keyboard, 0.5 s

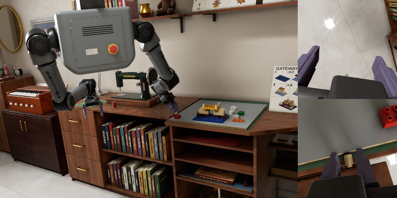R 130 572 1890, 50 77 -40, -62 0 -78, 30. L -408 538 1809, 0 100 0, 93 0 36, 94. Base. Camera 1367, -2 25 97, 100 9 0

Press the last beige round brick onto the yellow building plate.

R> f15 x30
